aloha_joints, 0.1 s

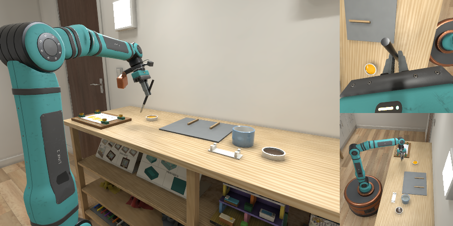R joints -36 -4 96 -20 89 -87, 554 264 1046, 19 -29 -94, -83 -55 0, 11. Base. Camera 36 -621 1180, 58 78 -23, 80 -60 -2
[-0.632, -0.067, 1.680, -0.357, 1.546, -1.512, 0.10, 0.000, 0.000, 0.000]

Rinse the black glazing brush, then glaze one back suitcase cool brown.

[-0.751, -0.025, 1.636, -0.346, 1.588, -1.402, 0.00, 0.000, 0.000, 0.000]
